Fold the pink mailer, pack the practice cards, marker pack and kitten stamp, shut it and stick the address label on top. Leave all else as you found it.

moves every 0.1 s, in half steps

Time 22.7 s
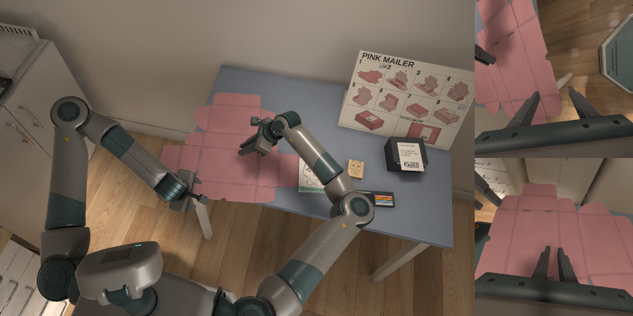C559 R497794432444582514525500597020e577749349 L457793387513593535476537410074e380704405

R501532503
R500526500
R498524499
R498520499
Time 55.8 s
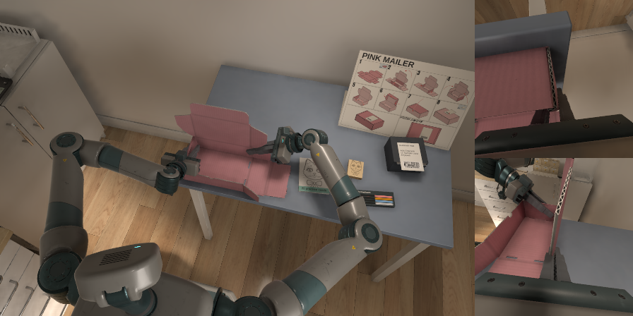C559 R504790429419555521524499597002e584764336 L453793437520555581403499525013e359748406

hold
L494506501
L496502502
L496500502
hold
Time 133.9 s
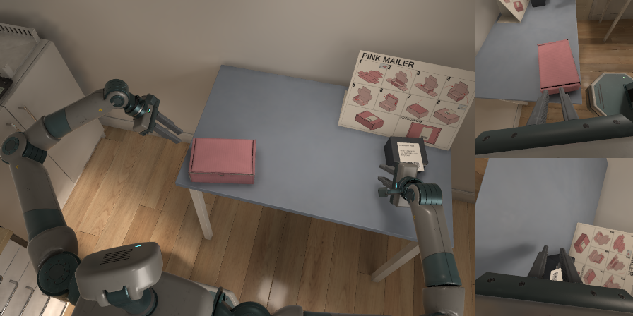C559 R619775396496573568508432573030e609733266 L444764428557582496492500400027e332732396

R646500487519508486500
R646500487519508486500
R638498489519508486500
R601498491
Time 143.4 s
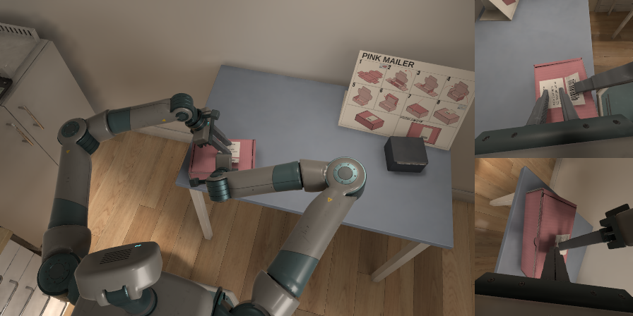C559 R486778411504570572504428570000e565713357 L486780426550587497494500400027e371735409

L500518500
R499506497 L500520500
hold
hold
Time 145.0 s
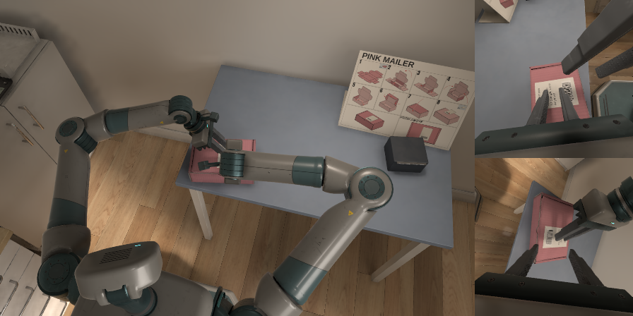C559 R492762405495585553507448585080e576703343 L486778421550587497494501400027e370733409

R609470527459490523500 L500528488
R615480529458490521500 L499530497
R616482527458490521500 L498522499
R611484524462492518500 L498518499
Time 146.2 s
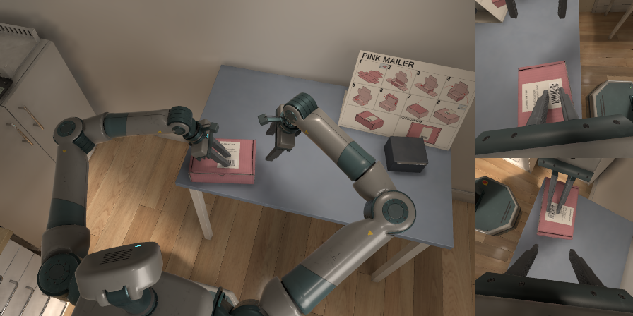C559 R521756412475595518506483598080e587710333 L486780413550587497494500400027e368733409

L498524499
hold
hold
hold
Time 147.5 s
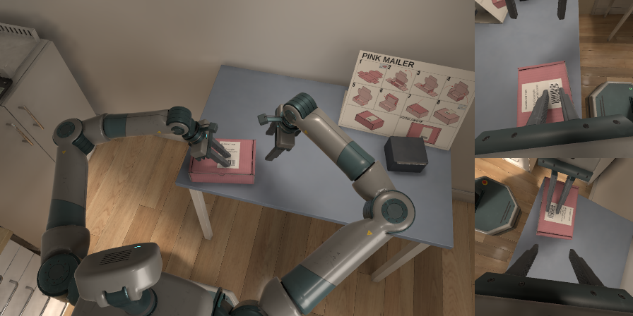C559 R521756412475595518506483598080e587710333 L486780413551586496494500400027e368734409

L487442499502500504540
L461414498503500502540
L429400495502500501532
L400418493
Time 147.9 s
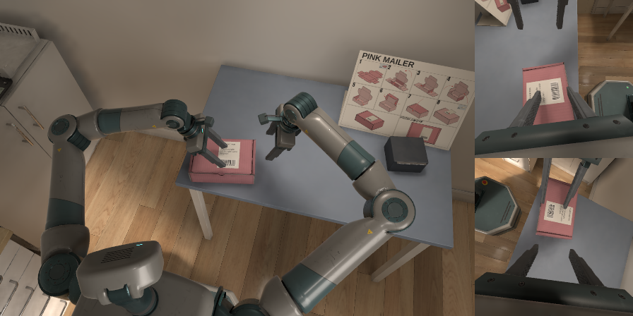C559 R521756413475595518506483598080e587710333 L481770413549587497494500400078e364728408

L385436495500500500500
L375452496e390484465
L372458496e388486459
L370460495
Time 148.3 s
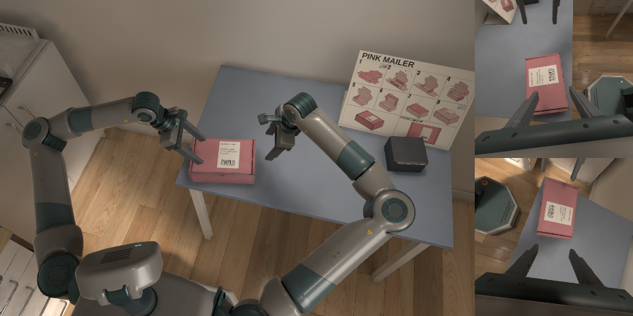C559 R521756413475595518506483598080e587710333 L462761412550587498494501400079e347724403

L377462495
L411472495
L450484496
L481494497
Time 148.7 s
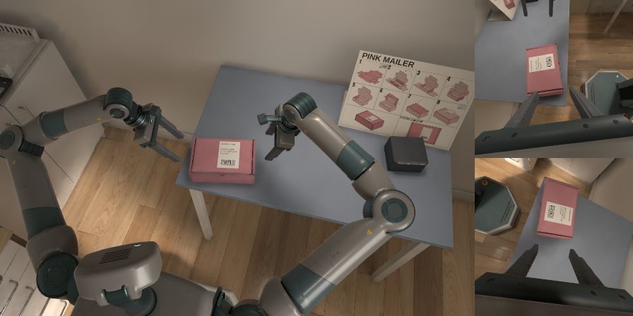C559 R520756413475595518506483598080e587710333 L446756412550587498494501400079e334724396

hold
hold
hold
hold
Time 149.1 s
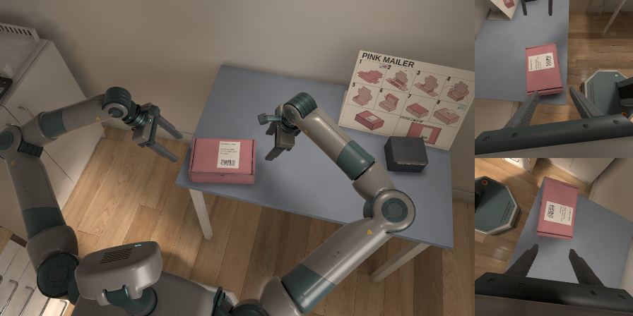C559 R521756413475595518506483598080e587710333 L446756412549587497494500400079e333724396

hold
hold
hold
hold
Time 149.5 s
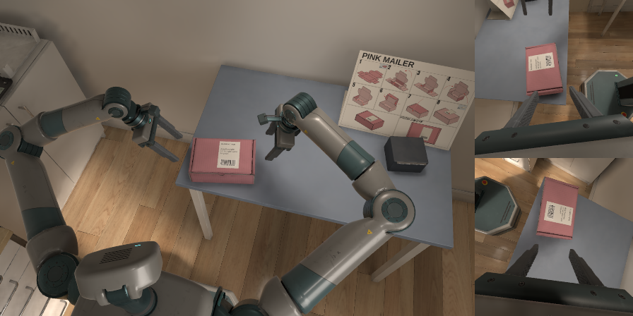C559 R521756413475595518506483598080e587710333 L446756412549587497494500400079e333724396

hold
hold
hold
hold
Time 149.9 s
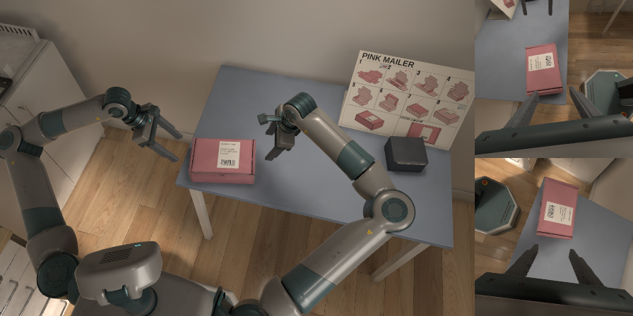C559 R521756413475595518506483598080e587710333 L446756412549587497494500400079e333724396

done
